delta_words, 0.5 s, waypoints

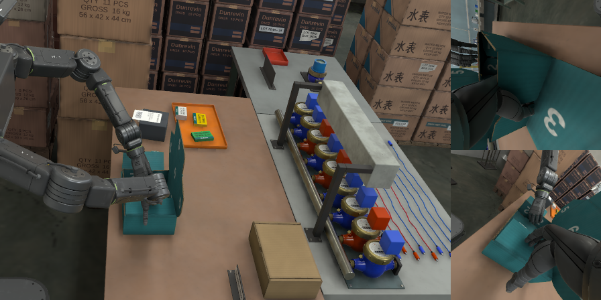R -56 1111 1256, 0 100 0, -11 0 99, 76, tips 12 -9 104, 17 80 105, 4 79 105, -10 80 102, -24 86 86. L -68 1197 1503, 54 82 21, -13 -17 98, 0, tips 11 -30 105, 17 -41 103, 4 -40 105, -11 -39 102, -23 -40 92. Base. Camera 2053, 10 55 83, 98 -18 0

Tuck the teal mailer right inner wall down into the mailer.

R right 18 down 31 away 14 ccw 2 close 13t500505501i500492500m500491501r500490500l500504498 L down 8 away 2 tipright 1 open 1t504479492i500504499m500505497r501502499l500500500 B500500500
